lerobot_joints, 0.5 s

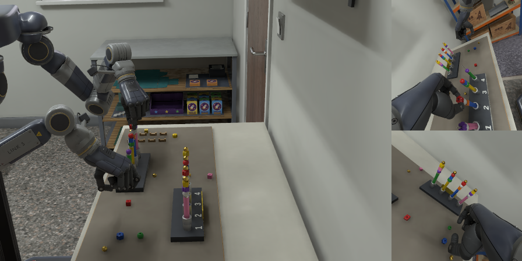R joints -91 -53 99 120 47 -79 19, 423 -318 890, 0 0 -100, 100 1 0, 14, tips 17 26 106, 17 68 108, 7 44 74, -10 40 66, -21 39 59. L joints 25 43 -49 113 52 -97 -6, 416 31 933, 0 0 -100, -50 87 0, 5, tips 16 -32 125, 16 -60 126, 7 -44 65, -10 -42 57, -22 -41 52. Torso joints 529. Base. Camera 631 -1271 1462, -1 92 -39, 100 0 -3
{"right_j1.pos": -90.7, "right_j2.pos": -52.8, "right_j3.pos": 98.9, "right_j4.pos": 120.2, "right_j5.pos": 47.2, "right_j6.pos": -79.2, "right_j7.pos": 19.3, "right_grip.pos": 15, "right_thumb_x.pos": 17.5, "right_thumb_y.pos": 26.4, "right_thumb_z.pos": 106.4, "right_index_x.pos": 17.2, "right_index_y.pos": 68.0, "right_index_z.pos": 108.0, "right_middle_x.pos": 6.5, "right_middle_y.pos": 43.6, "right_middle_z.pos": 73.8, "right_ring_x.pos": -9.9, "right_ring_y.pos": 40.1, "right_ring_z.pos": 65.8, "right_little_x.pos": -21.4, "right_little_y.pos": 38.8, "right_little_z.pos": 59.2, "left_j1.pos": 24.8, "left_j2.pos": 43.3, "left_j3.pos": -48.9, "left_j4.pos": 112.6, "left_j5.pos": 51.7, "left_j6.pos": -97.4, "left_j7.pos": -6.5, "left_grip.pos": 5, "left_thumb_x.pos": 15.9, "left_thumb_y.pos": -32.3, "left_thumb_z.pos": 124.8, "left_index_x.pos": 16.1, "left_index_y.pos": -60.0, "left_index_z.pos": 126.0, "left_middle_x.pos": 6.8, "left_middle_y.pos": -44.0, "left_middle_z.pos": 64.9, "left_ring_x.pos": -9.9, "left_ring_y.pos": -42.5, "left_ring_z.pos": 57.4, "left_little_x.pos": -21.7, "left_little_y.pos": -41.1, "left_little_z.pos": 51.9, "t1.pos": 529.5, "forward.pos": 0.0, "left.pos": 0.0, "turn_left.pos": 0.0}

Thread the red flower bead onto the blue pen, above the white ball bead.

{"right_j1.pos": -90.7, "right_j2.pos": -52.8, "right_j3.pos": 98.9, "right_j4.pos": 120.2, "right_j5.pos": 47.2, "right_j6.pos": -79.2, "right_j7.pos": 19.3, "right_grip.pos": 15, "right_thumb_x.pos": 17.5, "right_thumb_y.pos": 26.5, "right_thumb_z.pos": 106.4, "right_index_x.pos": 17.2, "right_index_y.pos": 68.0, "right_index_z.pos": 108.0, "right_middle_x.pos": 6.5, "right_middle_y.pos": 43.7, "right_middle_z.pos": 73.4, "right_ring_x.pos": -9.9, "right_ring_y.pos": 40.0, "right_ring_z.pos": 65.8, "right_little_x.pos": -21.1, "right_little_y.pos": 38.8, "right_little_z.pos": 59.2, "left_j1.pos": 25.3, "left_j2.pos": 41.9, "left_j3.pos": -49.8, "left_j4.pos": 112.7, "left_j5.pos": 50.5, "left_j6.pos": -96.6, "left_j7.pos": -7.3, "left_grip.pos": 7, "left_thumb_x.pos": 15.9, "left_thumb_y.pos": -30.0, "left_thumb_z.pos": 124.7, "left_index_x.pos": 16.1, "left_index_y.pos": -62.3, "left_index_z.pos": 126.0, "left_middle_x.pos": 6.8, "left_middle_y.pos": -44.0, "left_middle_z.pos": 64.8, "left_ring_x.pos": -10.0, "left_ring_y.pos": -42.7, "left_ring_z.pos": 57.3, "left_little_x.pos": -21.4, "left_little_y.pos": -41.1, "left_little_z.pos": 51.8, "t1.pos": 529.5, "forward.pos": -0.2, "left.pos": 0.2, "turn_left.pos": 0.0}
